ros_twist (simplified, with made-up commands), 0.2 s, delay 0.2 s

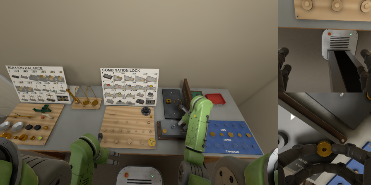R 402 -291 69, 0 0 -100, 59 -81 0, 20, tips 19 -18 130, 18 18 131, -18 6 130, -18 -6 130. L 189 187 120, 0 0 -100, 0 -100 0, 126, tips 18 74 147, 18 -74 147, -18 -74 147, -18 74 147. Base. Camera 106 2 797, 61 1 -79, 2 -100 0

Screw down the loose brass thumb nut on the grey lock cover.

right_twist: {linear: {x: -0.001, y: 0.005, z: 0.000}, angular: {x: 0.00, y: 0.00, z: -0.36}}
right_gripper: {position: 0.005}
right_thumb: {thumb_x: 0.000, thumb_y: 0.000, thumb_z: 0.000}
right_index: {index_x: 0.000, index_y: 0.000, index_z: -0.005}
right_middle: {middle_x: 0.000, middle_y: 0.000, middle_z: 0.000}
right_ring: {ring_x: 0.000, ring_y: 0.000, ring_z: 0.000}
left_twist: {linear: {x: 0.000, y: 0.000, z: 0.000}, angular: {x: 0.00, y: 0.00, z: 0.00}}
left_gripper: {position: 0.126}
left_thumb: {thumb_x: 0.000, thumb_y: 0.000, thumb_z: 0.000}
left_index: {index_x: 0.000, index_y: 0.000, index_z: 0.000}
left_middle: {middle_x: 0.000, middle_y: 0.000, middle_z: 0.000}
left_ring: {ring_x: 0.000, ring_y: 0.000, ring_z: 0.000}
cmd_vel: {linear: {x: 0.000, y: 0.000}, angular: {z: 0.00}}
